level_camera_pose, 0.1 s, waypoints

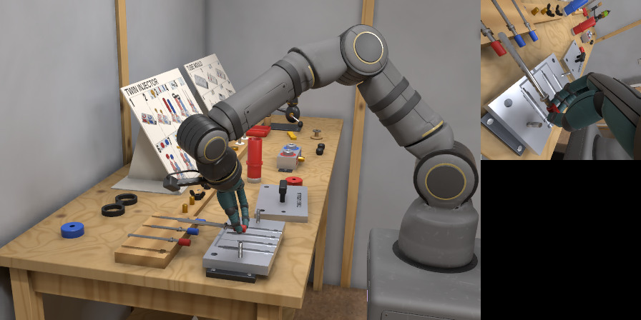R 5 391 877, 26 96 -7, 23 1 97, 8, tips 13 28 104, 21 49 105, 6 49 105. Base. Camera 476, 0 29 96, 100 -2 0
R501598469526596493523501597008t500500500i500500500m500500500 B500500500

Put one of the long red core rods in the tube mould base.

R517601468528596492523501597000t503520492i498489496m499490496 B500501500
